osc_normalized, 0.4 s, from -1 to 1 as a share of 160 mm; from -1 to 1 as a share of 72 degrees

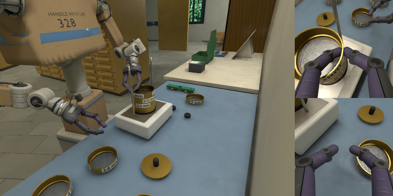R 264 -201 92, 78 23 -57, 28 -96 0, 18, tips 0 -18 146, 0 17 147. L 316 -7 172, 25 -76 -60, -96 -27 -5, 0, tips 0 5 145, 0 -8 146. Base. Camera 617 -617 461, -31 84 -44, 95 32 -6

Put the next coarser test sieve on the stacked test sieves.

[0.000, 0.000, 0.000, 0.000, 0.000, 0.000, 0.71, 0.000, 0.000, 0.000, 0.000, 0.000, 0.000, 0.000, 0.000, 0.000, 0.000, 0.000, 0.000, 0.81, 0.000, 0.114, 0.023, 0.000, -0.128, 0.035, 0.000, 0.000, 0.000]
